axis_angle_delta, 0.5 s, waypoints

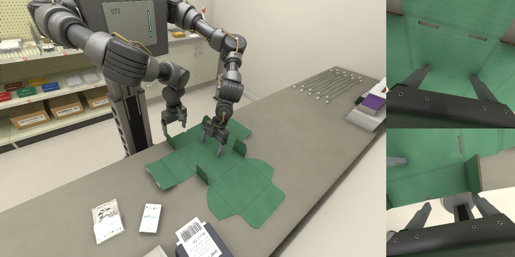R 383 -2 55, 0 0 -100, -9 -100 0, 98. L 557 75 17, -2 -23 -97, 100 -9 0, 100. Camera 883 -397 630, -52 54 -66, 69 72 4

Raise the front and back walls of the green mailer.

right position: 3.9 -0.3 3.1; rotation: -0.14 -0.50 0.86 0.1; gripper: 9.8
left position: -0.2 0.2 -1.2; rotation: 0.65 0.29 -0.70 0.5; gripper: 10.0
